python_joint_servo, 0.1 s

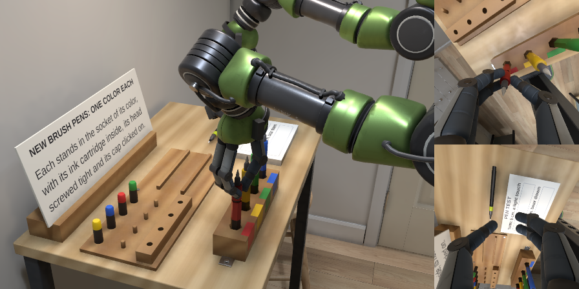R joints 19 2 99 23 -68 144, 525 -332 139, 0 1 -100, -97 -25 0, 30, tips 0 -24 145, 12 23 147, -12 23 146. L joints -14 -4 104 36 -109 81, 394 85 122, 3 6 -100, -54 -84 -6, 8, tips 0 13 145, 12 -11 147, -12 -11 147. Torso joints 822. Base. Camera 194 777 585, 29 -83 -47, -94 -33 1
right.servo_j([0.333, 0.043, 1.724, 0.399, -1.186, 2.515])
right.gripper.move(0.030)
right.move_thumb(0.000, -0.024, 0.145)
right.move_index(0.012, 0.023, 0.147)
right.move_middle(-0.012, 0.023, 0.146)
left.servo_j([-0.252, -0.069, 1.808, 0.635, -1.901, 1.415])
left.gripper.move(0.008)
left.move_thumb(0.000, 0.013, 0.145)
left.move_index(0.012, -0.011, 0.147)
left.move_middle(-0.012, -0.011, 0.147)
torso.move(0.822)
base.move(0.000, 0.000, 0.000)

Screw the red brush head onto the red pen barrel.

right.servo_j([0.334, 0.042, 1.725, 0.399, -1.187, 2.515])
left.servo_j([-0.265, -0.068, 1.808, 0.612, -1.916, 1.384])
left.gripper.move(0.012)
left.move_thumb(0.000, 0.016, 0.145)
left.move_index(0.012, -0.014, 0.147)
left.move_middle(-0.012, -0.014, 0.147)
